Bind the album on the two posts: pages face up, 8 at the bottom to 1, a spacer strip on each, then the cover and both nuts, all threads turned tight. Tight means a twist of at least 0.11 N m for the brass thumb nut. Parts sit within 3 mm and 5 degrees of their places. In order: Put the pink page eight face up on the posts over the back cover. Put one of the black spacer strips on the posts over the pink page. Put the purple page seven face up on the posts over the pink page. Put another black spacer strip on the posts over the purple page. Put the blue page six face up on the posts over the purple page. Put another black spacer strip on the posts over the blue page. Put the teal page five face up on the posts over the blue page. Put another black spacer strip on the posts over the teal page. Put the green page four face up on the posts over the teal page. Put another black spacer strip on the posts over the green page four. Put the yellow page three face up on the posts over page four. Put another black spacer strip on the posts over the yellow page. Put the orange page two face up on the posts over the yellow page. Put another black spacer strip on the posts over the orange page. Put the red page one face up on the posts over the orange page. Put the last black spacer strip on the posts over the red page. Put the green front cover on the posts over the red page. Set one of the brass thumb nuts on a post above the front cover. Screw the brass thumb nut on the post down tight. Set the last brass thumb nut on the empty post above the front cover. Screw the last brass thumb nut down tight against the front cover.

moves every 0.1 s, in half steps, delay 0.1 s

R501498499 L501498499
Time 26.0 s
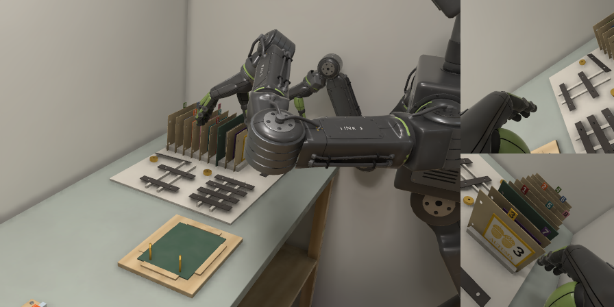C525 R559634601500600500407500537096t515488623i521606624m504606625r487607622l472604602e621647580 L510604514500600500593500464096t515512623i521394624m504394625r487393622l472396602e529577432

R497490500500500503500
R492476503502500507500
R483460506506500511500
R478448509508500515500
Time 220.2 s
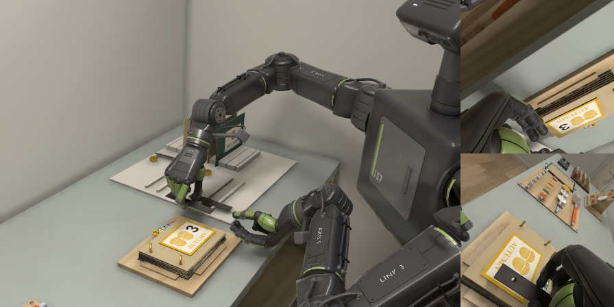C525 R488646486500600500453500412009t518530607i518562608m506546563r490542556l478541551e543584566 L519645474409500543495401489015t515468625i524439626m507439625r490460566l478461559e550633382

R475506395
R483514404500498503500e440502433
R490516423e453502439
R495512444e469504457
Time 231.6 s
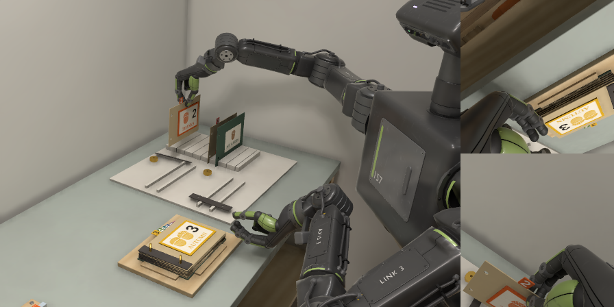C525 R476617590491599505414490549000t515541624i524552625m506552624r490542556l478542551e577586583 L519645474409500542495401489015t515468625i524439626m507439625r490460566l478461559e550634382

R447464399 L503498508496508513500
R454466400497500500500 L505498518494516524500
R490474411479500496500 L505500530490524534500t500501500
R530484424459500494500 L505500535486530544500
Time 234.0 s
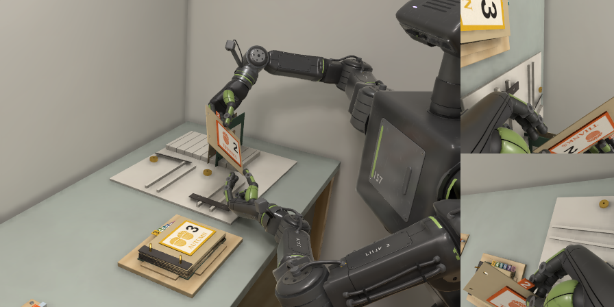C525 R508613541506545411419555523000t515540624i524552625m506552624r490543556l478542551e601589585 L521638518491458590581444482018t515470625i524437626m507437625r490460566l478461559e546631399

L498482528t500494500i500506500m500505500e516520526
L499490516e513516518
Lt500494500i500506500m500505500e509514511
Lt500494500i500507500m500505500
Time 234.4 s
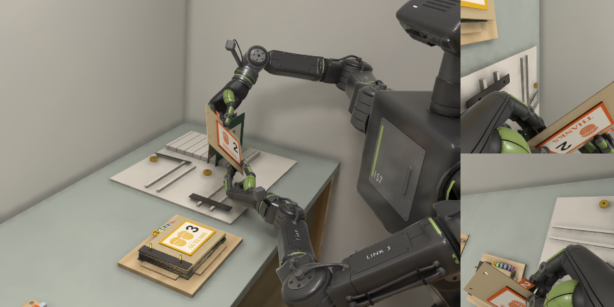C525 R508613541506545411419555523000t515540624i524552625m506552624r490543556l478542551e601589585 L520635523491458590581444482007t515464625i524442626m507441625r490460566l478461559e549635402

L501498499t500495500i500506500m500505500
Lt500495500i500506499m500505500
Lt500497499i499503499
Lt501492497i499505498m500502498
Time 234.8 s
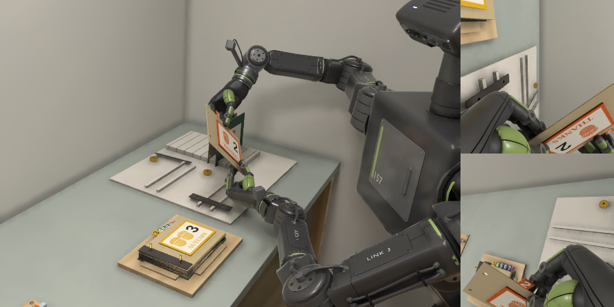C525 R508613541506545411419555523000t515540624i524552625m506552624r490543556l478542551e601589585 L520635523491458590581444482001t514462625i525447626m507446626r490460566l478461559e549635403

Lt502487495i498506497m499503497r500500497l501499498
Lt502484494i498508497m499505497
Lr500500497l501499497
Rt501512496i498494498m500495498 Lt502487496m500505498r500500497
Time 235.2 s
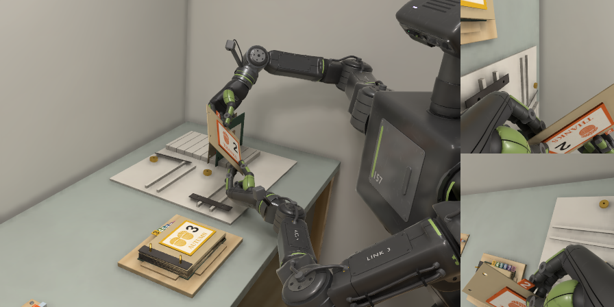C525 R508613541506545411419555523000t514540624i524552625m506552624r490543556l478542551e601589585 L520635523491458590581444482000t515460624i524446626m506446625r490460563l479460557e549635403

Rt500504499i499498499m500498499 Lt502488496i498507497m500504498l500500498
R501496501t500499500i500501500m500501500 Lt501489496r500500497l500500498
Rt500497500i501503500m500503500 Lt501490497i498506498l500500498
R500492506t500500499i501500500m500500499 L503500494501500499500m499503499r500499497l500499498
R498482531501498501500t500499500i500502500m500502500 L502504477503496491500l500499498e515518487
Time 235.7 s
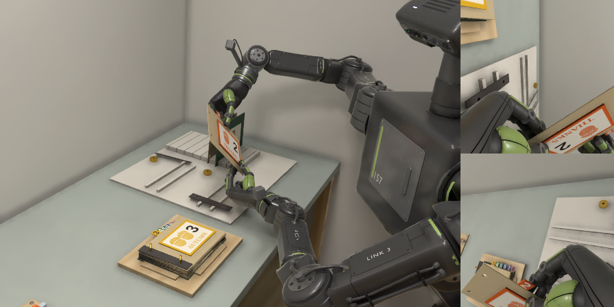C525 R508613541506545411419555522001t514538624i524554625m506555625r490543556l478542551e601589585 L520635523491458590581444482000t514461625i524446626m507446625r490460560l479460554e549635402

R495474547503494506500t500492500i500509500m500509500r500499502l500499501 L501508460504490484500r500499498l500499498e527534474
R488490524512478517500t500479501i501521501m500521501r500497503l500499503 L497504453508482471500t502491497i499506498r500499499e536542476
R483512489521460525500t501473501i501527501m500522501r501497505l501498506 L496498455511476459500l500499499e534536488
R479524467524452530500t501479500i499521500m500520500r500499506 L493492455514474453500r500498499e524524495
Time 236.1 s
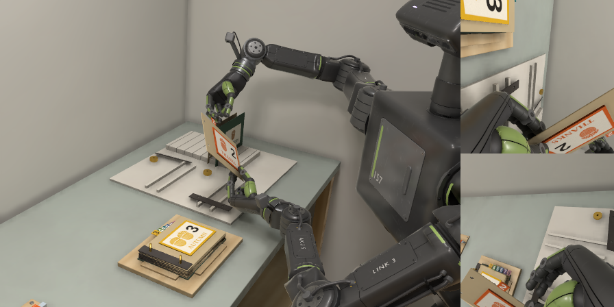C525 R506611547512551415413547516028t514525625i525568626m506569625r490541558l478540553e596588585 L519637515475457587572432487000t514461625i524447626m506445625r490459557l478459552e556643397

R479528461525452532500l500500502 L493492455513474451500
R480530460527452533500r500500502l500500502 L491492456513472451500e506504503
R482530458527452533500r500500502l501499502 L493492458513472451500e503502508
R483530460525450532500r500500502l501499503 L491490456514472450500e493494510
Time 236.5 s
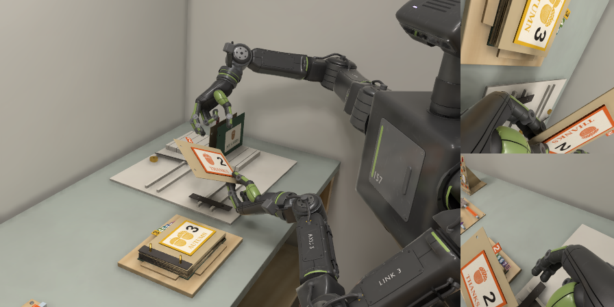C525 R501618540526571434404524488059t515509624i524584625m506584625r490540563l478539557e586587585 L516636505443465574545411492000t514461625i524447626m506445625r490457557l478458551e558644397

R483528460525452532500r500500502 L491488456513472451500e473474505
R483528460524452533500 L490486458514472453500e456456503
R484530458524452533500r500500501 L490490458514474453500e455448499
R487530458525452532500 L486500454511476456500e463454487
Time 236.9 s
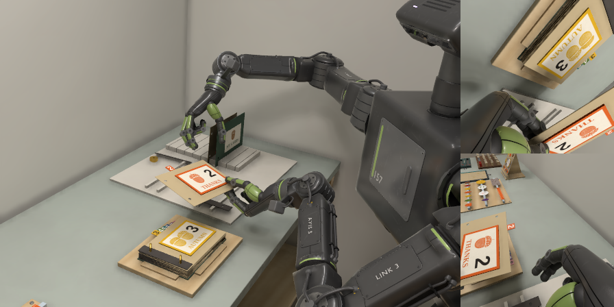C525 R497626533527587459410507456060t515509624i524584625m506584625r490540566l479539559e577586583 L513635495420484558511401488000t515461625i524447626m506445625r490457557l478458551e550637396

R489530459525452532500 L483512448509480464500t501491497r499500501e481472477
R489532459525452532500 L483526454506488479500
R489532459524452533500 L486530465
R489540462524454533500 L492520482500498500500
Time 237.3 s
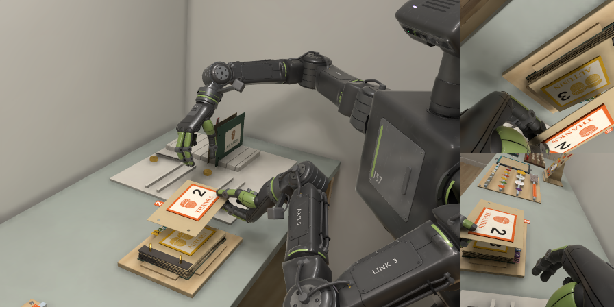C525 R493634525515598485432499427060t515509624i524584625m506584625r490540566l479539559e569586581 L509639485412500547490402483000t514461625i524447626m506446625r490457557l478458551e549634389

R490552466522458529500 L500506494
R495558479513474518500
R500556492 L503498500
R503534497
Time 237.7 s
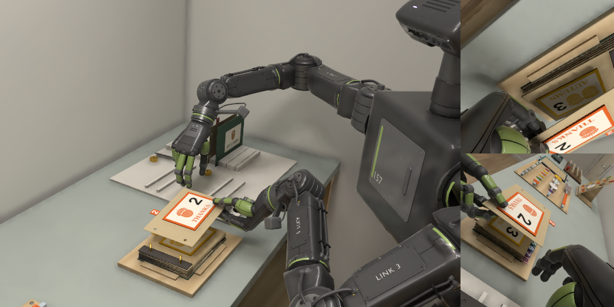C525 R491646520500600500452500412060t515509624i524584625m506584625r490540566l479539559e564587579 L508641484411500546491402483000t514461625i524447626m506446625r489457557l478458551e550635389

hold
hold
hold
Ri500501500
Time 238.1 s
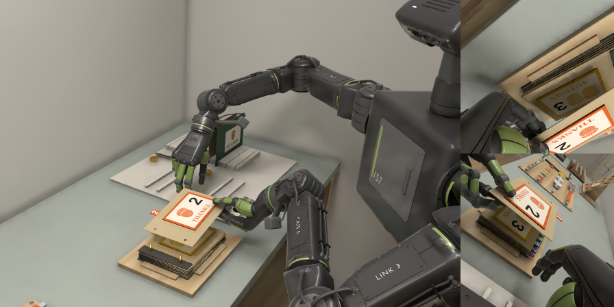C525 R491649520500600500452500412060t515509624i524584625m506584625r490540566l479539559e564588579 L508641484411500546491402483000t514461625i524447626m506446625r489457557l478458551e550635389

Rt500498501i499504501m500495499
R503498500t500492501i497511501m499479490
Rt500484500i494516500m499466472
Rt500483498i494516498m500468457
Rt500487497i494510497m501482466
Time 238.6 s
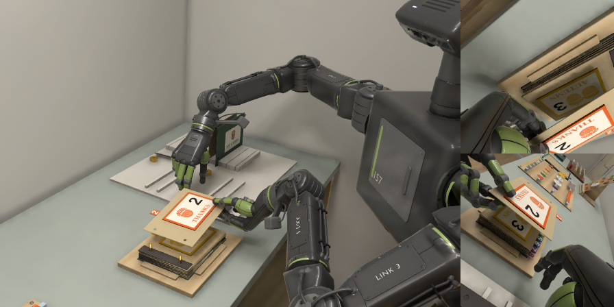C525 R491649520500600500452499412065t515497625i519599626m505555605r490540566l479539559e564588579 L508641484411500546491402483000t514461625i524447626m506446625r489457557l478458551e550635389

Rt500494498i498504498m501494479
Ri498501499m501498493
Rm500500495
hold
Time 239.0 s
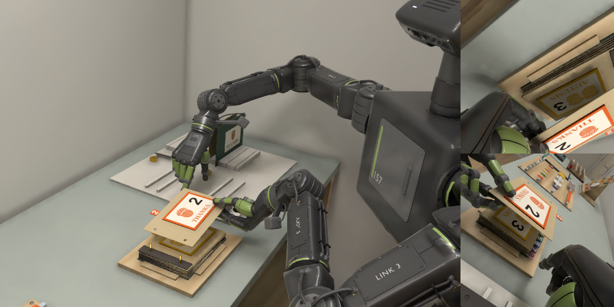C525 R491649520500600500452499412069t515488623i515601625m506543576r490540566l479539559e564588579 L508641484411500546491402483000t514461625i524447626m506446625r489457557l478458551e550635389

hold
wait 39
Lt500491498i498506498
hold
hold
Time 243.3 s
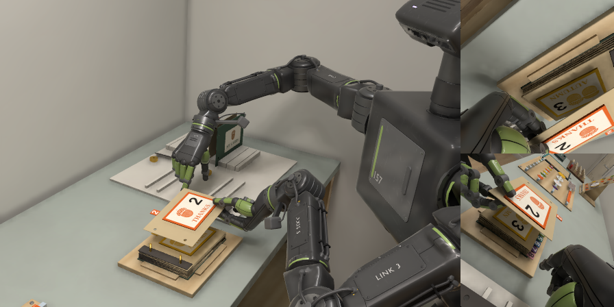C525 R491649520500600500452499412070t515488623i515601625m506544574r490540566l479539559e564588579 L508641484411500546491402483000t514461625i524447626m506446625r489457557l478458551e550635389

hold
hold
Rt500511501i500494500 L498506487503500500500
Ri500490500 L495514476507500501500
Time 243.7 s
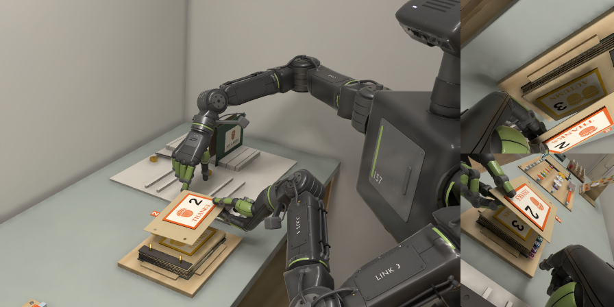C525 R491649520500600500452499412069t515488623i515601625m506544574r490540566l479539559e564588579 L508641484412500547491402483000t514461625i524447626m506445625r489457557l478458551e550635388

Rt500509501 L495516473507500501500
Rt500506501 L497510480506500500500
Rt500508501i500497501r500500499 L498504490
Rt500502500i500500501r500499500
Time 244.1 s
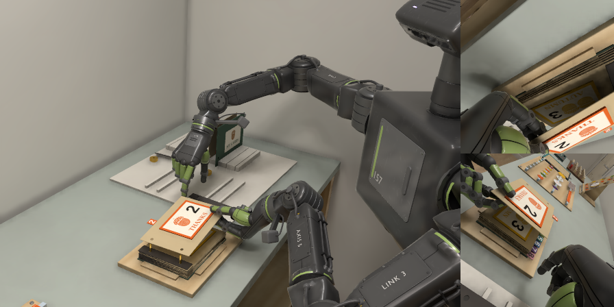C525 R491649520500600500452500412052t515501624i515591625m506544574r490540566l479539559e564588579 L507645479411498546491403478000t514461625i524447626m506445625r489457557l478458551e552636383

Rr500500501
Rt500498500i500501500r500500501
Rt500501499i500498498 L503498497501500501500
Rt500508494i500491488 L501502496506500505500
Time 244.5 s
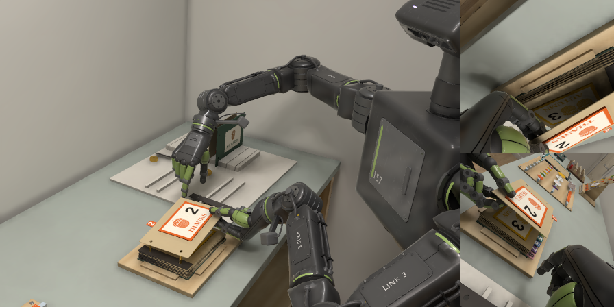C525 R491649520500600499452499412051t515502624i515591626m506544574r490540567l479539559e564588579 L506645479411498546491403478000t514461625i524447626m506445625r489457557l478458551e552637382

Rt500509489i500490485 L500506497509498508500
Rt500504493i500497492 L501508499
Rt500502493i500499495 L504508498503500503500
Rt500501498i500499499r500500499 L503502497506500500500
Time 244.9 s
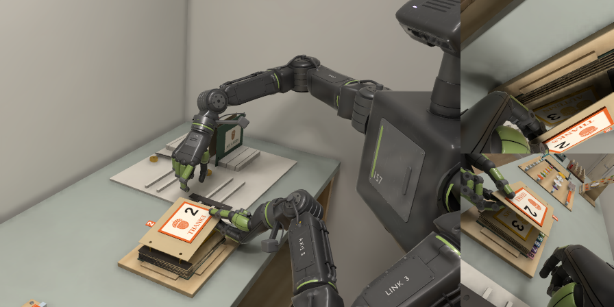C525 R491649520500600500452499412038t515511616i515582613m506544574r490540567l479539559e564588579 L506646479411493545495404474000t514461625i524447626m506445625r489457557l478458551e555639381

Rt500505499i501495498m500500498r500500497l500501498 L501498496508500497500
Rt500502497i500501500m500499500r500500499l500501500
Rt500502499i500498500 L501498499501500499500
Rt500499497i500502499m500500501r500500501l500500501 L501498499
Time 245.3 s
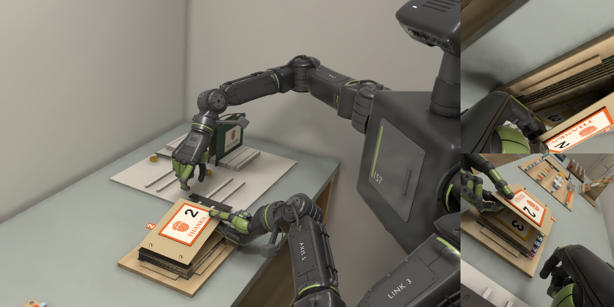C525 R491649520500600500452499412033t516514612i515579612m506543573r490540565l479540559e564588579 L506647479411492545493405470000t514461625i524447626m506445625r489457557l478458551e556640380

Rt500500501i500498499
Rt501501496i501497496r500500501
Rt502511495i502490497 L503496497506500497500
Rt501510495 L501496496511500494500t501493498i499504499m500502499
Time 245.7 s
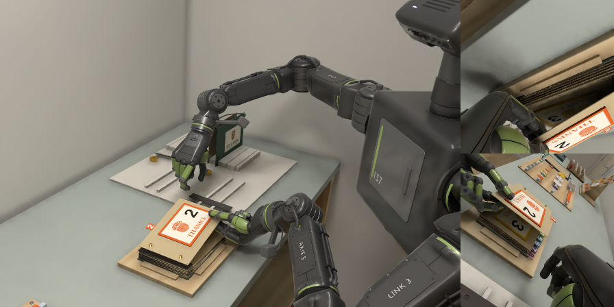C525 R491649520500600499452499412030t516515610i516577609m506544574r490540566l478539559e564588579 L506647479411493545493405470000t514461625i524447626m506445625r489457557l478458551e556640380

Rt500501498i500500499 Lt500498499i500501499m500501499
Rt500502499i500498499m500500498r500501498l501500498 L503496500t500501500i500499500m500499500
Rt500501500i500498500m500500501r500501500l501500500 L503494503498500496500t500503500i500497500m500497500
R506500500m500500501r500500501 L504492507495500490500t500505500i500495500m500495500
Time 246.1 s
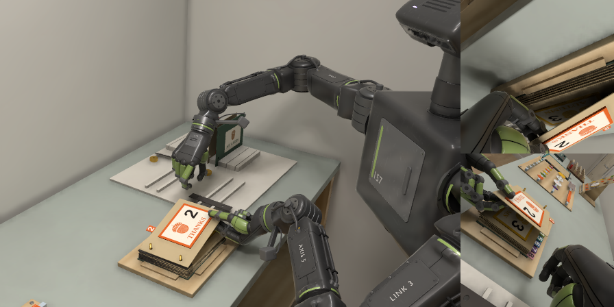C525 R491649520500600500452499412021t517522606i517571607m506544573r490540565l479539558e564588579 L506646479411493545490407466002t514463625i524446626m506444625r489457557l478458551e556640380

R521514504i500499500m500500501r500500501 L509492511491500481500t501507499i499492499m500492500r500500502l501502503
R540530507t500503499i500497499m500500498r500500498l500500499 L513494518486500474500t501504499i500494499r500502506l500501503
R550544511501502499500t500500499i500499500m500500499r500500499l500499500 L519500526485500472500r500501504l501502505
R547552511t500502499i500497499m500500498r500500498l500500499 L525504532486500474500r500500503l500500503
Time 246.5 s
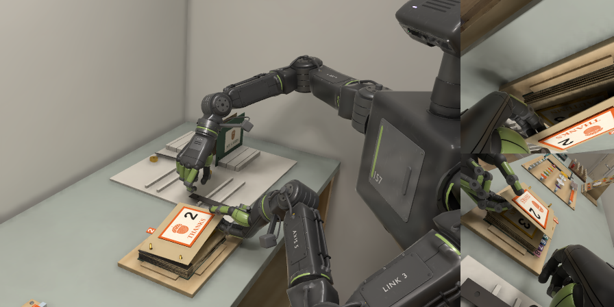C525 R496654521500600500452500412016t517525606i517568607m506544573r490541565l479539559e569588581 L508646482411511545475407473016t515468624i524439625m506436625r490458561l478460554e550635387

R530548506500502500500t501500501i500501501m500500501r500500501l500500501 L529504530489500479500m500501500r500500502l500500503
R513536501 L533502523494500489500i500501500m500503500r500500502l500500502e488490536
R504518498t500500501 L538500503496500502500e495494511
R501504496i500501500m500500501 L539496482495500514500r500501501l501500501
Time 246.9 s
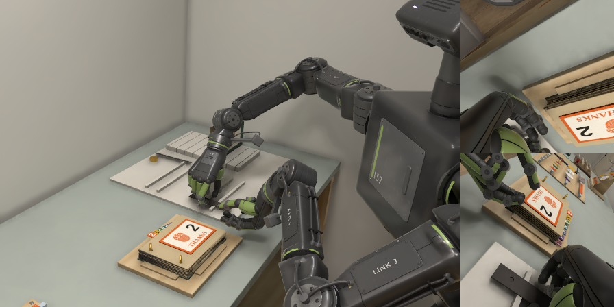C525 R501664523500600500451500413016t517525607i517568608m506543574r490540566l479539559e571589581 L514648488413525543464409480015t515468624i524438625m506438625r490458564l478460558e548633394

L530492457491500527500r500501501l501500501
L516490441490500537500
L506490440490500537500r500501501
L504492452491500530500l500501501
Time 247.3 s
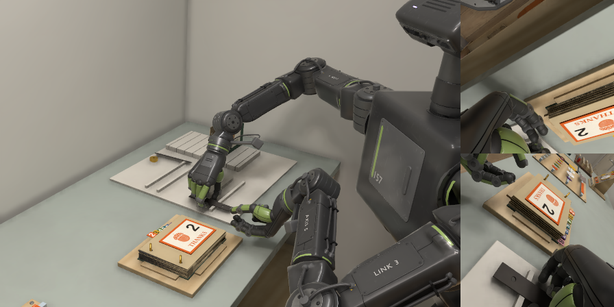C525 R501664522500600500451500413016t517525607i517569608m506543574r490540566l479539559e570589581 L519646478410508543485402486014t515468624i524439625m506439625r490459565l479460559e549633385

L503496473495500517500t500499500
hold
L501498499
R503498500
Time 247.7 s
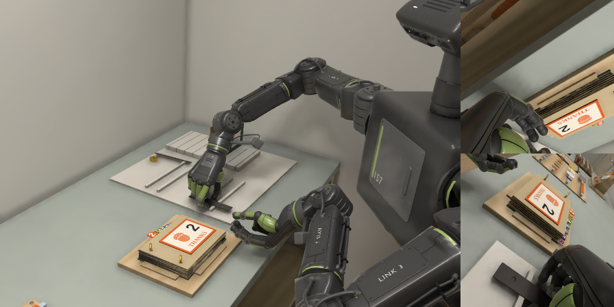C525 R501664522500600500451500413016t517525607i517569608m506543574r490540566l479539559e570589581 L519645474410500543495401489014t515468624i524439625m506439625r490460566l478461560e549632382

hold
R503496500
R503496500t500505500i500495500
hold
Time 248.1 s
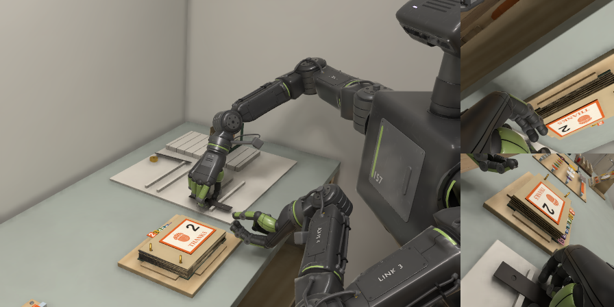C525 R501664523500600500451500413015t517526607i517568608m506543574r490540566l479539559e571589581 L519645473409500542495401489013t515467624i524439625m506439625r490460566l478461560e549632382

Ri501495500
Ri501495500
Ri501495500
Rt500498499i500499499
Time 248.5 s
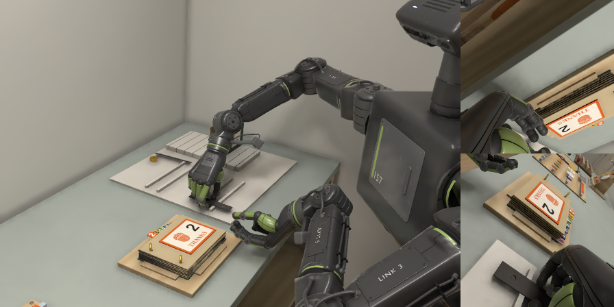C525 R501664523500600500451500413009t517530607i518563608m506543574r490540566l479539559e571589581 L519645474409500542495401489013t515467624i524439625m506439625r490460566l478461560e549632382

Rt501500498i500498498m500500499r500500499l500500499
Rt501503498i500498498m500500497r500500497l500500498
Rt501504499i501495499l500500497
Rt500505499m500500497r500500497
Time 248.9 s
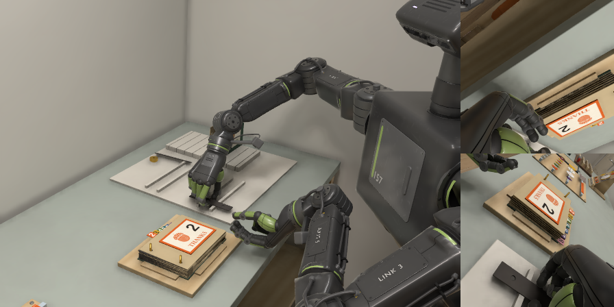C525 R501664523500600500451500413009t518529606i518562607m506543572r490540564l479539558e571589581 L519645474409500542495401489013t515467624i524439625m506439625r490460566l478461560e549632382

Rt500505498i501493498m500500497r500500497l501501498
R503492500t500506497i501493497m500500497r500500497l501501498
R503484500m500500497r500500497l501501498
R501464499
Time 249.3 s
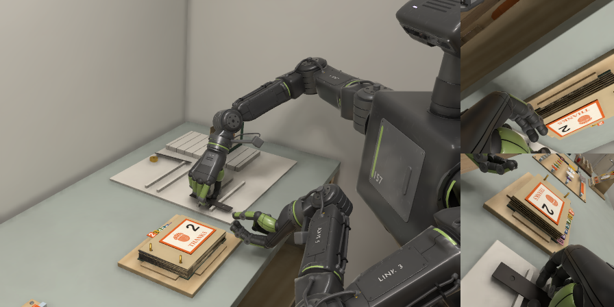C525 R501662523500600500451500413008t518530607i518562608m506544568r490540560l479540555e571589582 L519645474409500542495401489013t515467624i524439625m506439625r490460566l478461560e549632382

R500446492m500500497r500501497l500500498
R489440462
R476446431501498501500m500500497l500500498
R466460408500496500500
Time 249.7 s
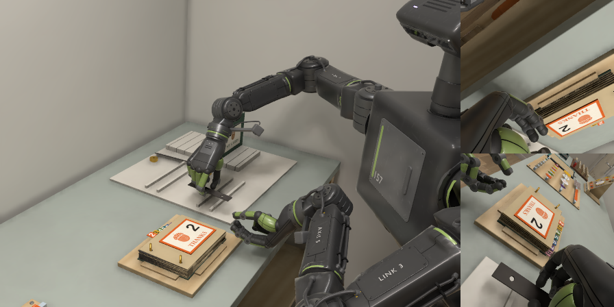C525 R499651516500600500451500413008t518530607i518562608m506544565r490541558l479540553e568588580 L520645474409500542495401489013t515467624i524439625m506439625r490460566l478461560e549632382

R461474395m500501498r499501499l500501499e414492463 Le500500503
R460480391499498501500
R461482390
R465488388499498501500t499506497m500501499r500501499l500501499
